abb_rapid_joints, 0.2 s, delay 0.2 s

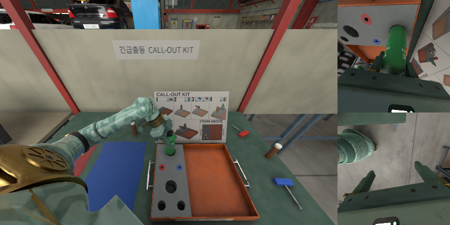R joints 47 93 -27 119 140 -123 24, 354 -447 249, 0 0 -100, 72 -69 0, 110. L joints 28 51 -19 122 108 -101 3, 430 222 132, 18 -51 -84, 94 34 0, 49. Torso joints 311. Base. Head 35 38. Camera 148 49 560, 65 45 -62, 57 -82 0
T_ROB_R: MoveAbsJ [46.9,93.2,-27.4,119.1,140.0,-122.6,24.4], vmax, fine, tool0;
T_ROB_R: g_MoveTo 110.0;
T_ROB_L: MoveAbsJ [28.0,51.4,-18.8,122.1,108.3,-101.3,3.0], vmax, fine, tool0;
T_ROB_L: g_MoveTo 49.1;
Set_torso [311.1];
Set_base [0.0,0.0,0.0];
Set_head [34.6,38.0];

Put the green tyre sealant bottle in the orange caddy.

T_ROB_R: MoveAbsJ [46.9,93.2,-27.4,119.1,140.0,-122.5,24.3], vmax, fine, tool0;
T_ROB_L: MoveAbsJ [27.1,50.6,-19.0,121.6,106.7,-100.6,2.0], vmax, fine, tool0;
T_ROB_L: g_MoveTo 39.1;
Set_base [0.1,0.1,0.0];
